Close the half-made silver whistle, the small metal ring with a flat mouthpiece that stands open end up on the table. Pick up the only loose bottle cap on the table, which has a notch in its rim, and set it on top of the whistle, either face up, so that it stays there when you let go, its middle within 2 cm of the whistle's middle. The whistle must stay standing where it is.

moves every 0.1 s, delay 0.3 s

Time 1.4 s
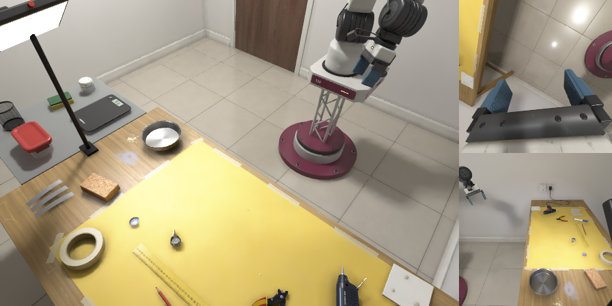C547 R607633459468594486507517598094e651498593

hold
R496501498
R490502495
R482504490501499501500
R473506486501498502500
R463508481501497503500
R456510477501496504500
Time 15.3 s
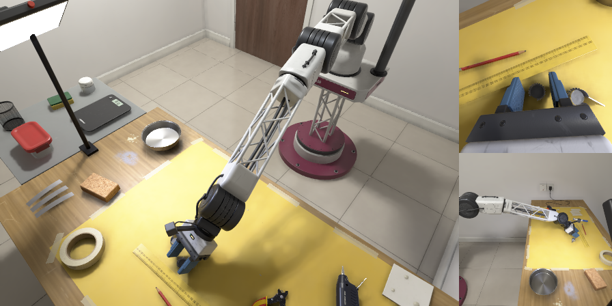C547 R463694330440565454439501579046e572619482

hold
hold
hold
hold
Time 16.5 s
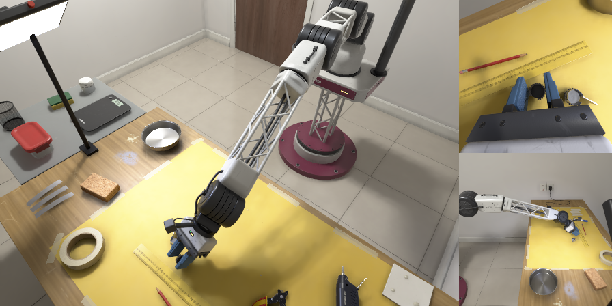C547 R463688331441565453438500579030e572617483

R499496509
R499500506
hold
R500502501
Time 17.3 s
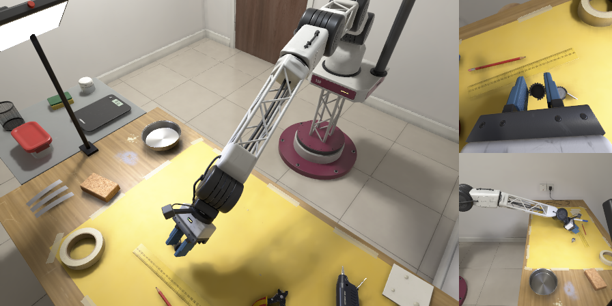C547 R463682335442565451436500577030e572606486

R497501504
R495502509
R491504516
R488505520
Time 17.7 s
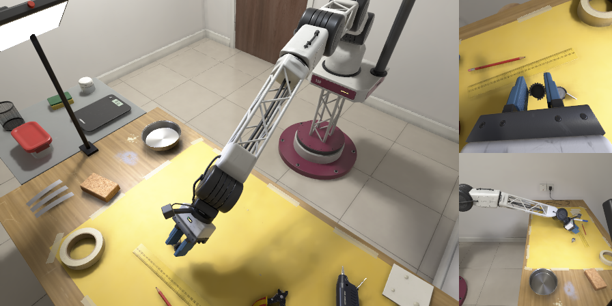C547 R463682335442565451436500577030e572606487

R488508519
R491513515
R494513509
R498508503
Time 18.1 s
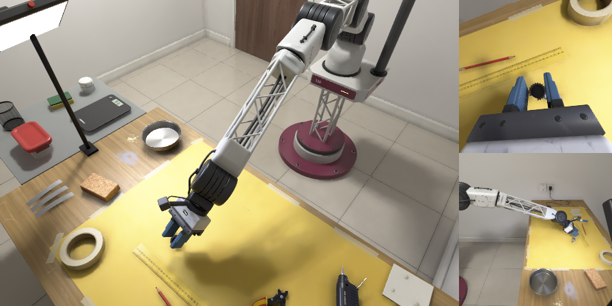C547 R459683342442565451436500577030e570603490

R500505501
R500504500
hold
hold
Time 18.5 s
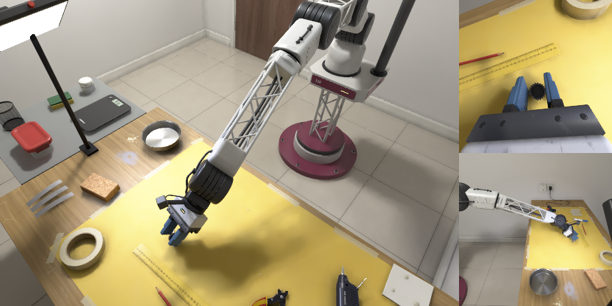C547 R457688345442565451436500577030e569603491

hold
hold
R500501500500499500515
hold
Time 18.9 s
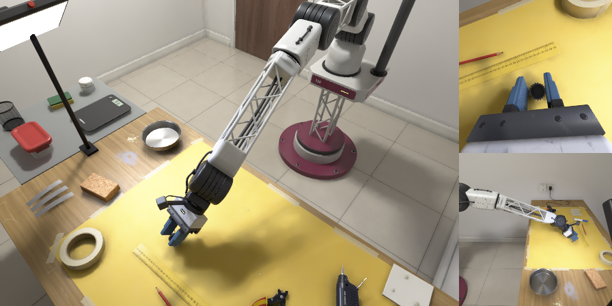C547 R457689345442565451436500577030e569603491

hold
hold
hold
hold
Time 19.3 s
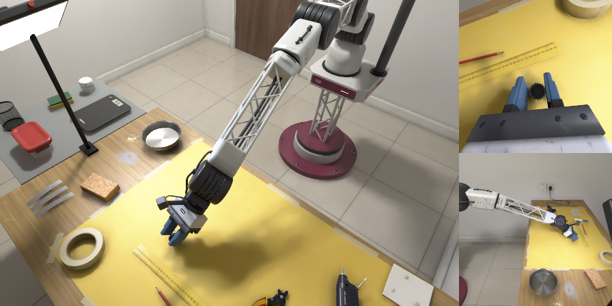C547 R457689345442565451435500576030e568603491

R501496500
R502491501
R504484504500500500512
R508479507
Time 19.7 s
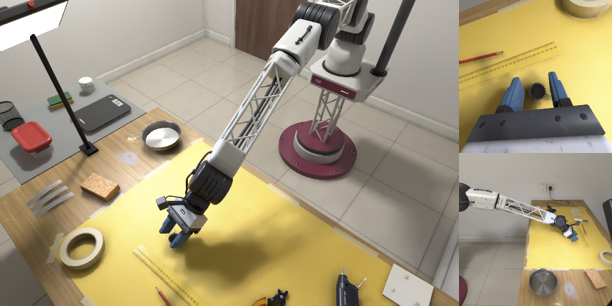C547 R457689346442565451435500576045e568603491

R513474511500500500524e511473512
R518473516
R520473518500500500527
R521476519
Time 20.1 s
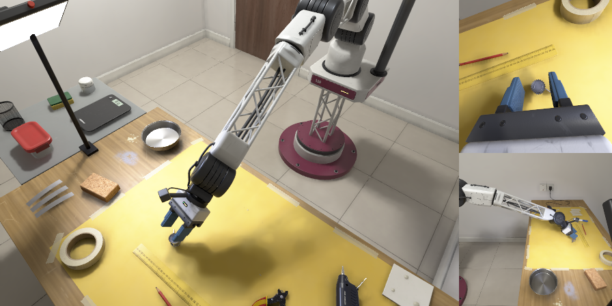C547 R459682348442565451435500576048e570597493

R519480517501500500512
R515484513
R509490508
R505494505500501499500
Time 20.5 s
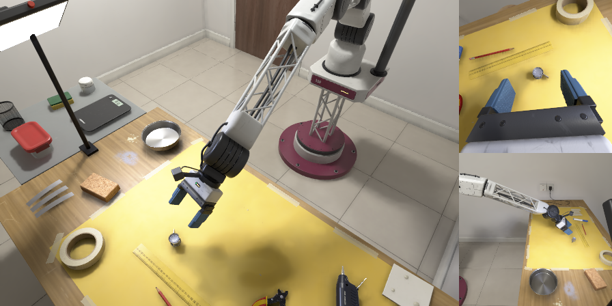C547 R467672354442565451435500576082e577582500

hold
R501499500500500500500
hold
hold
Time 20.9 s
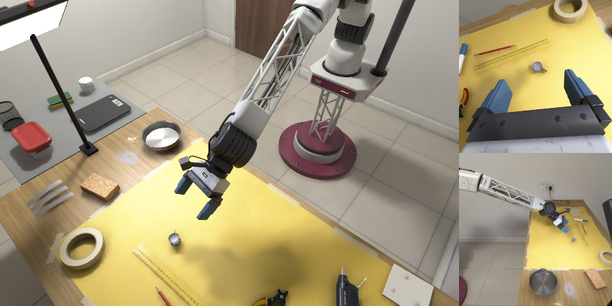C547 R472667358442565451435500576094e580575504

hold
hold
hold
hold
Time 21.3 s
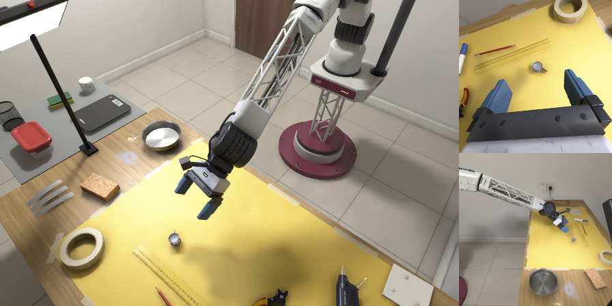C547 R472666358442565451435500576094e580575504

hold
hold
hold
hold
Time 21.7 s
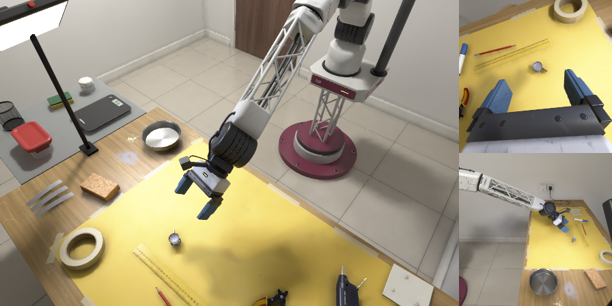C547 R472666358442565451435500576094e580575504

hold
hold
hold
hold
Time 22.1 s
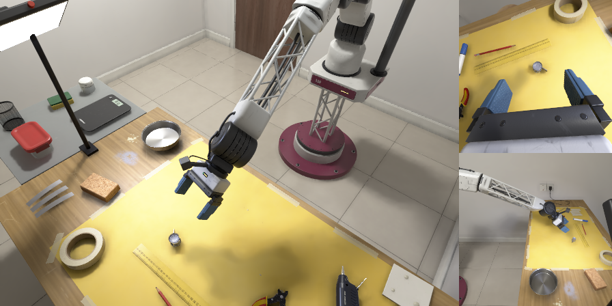C547 R472666358442565451435500576094e580575504

hold
hold
hold
hold
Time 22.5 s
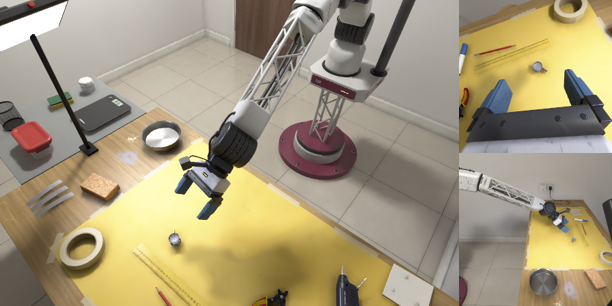C547 R472666358442565451435500576094e580575504

done
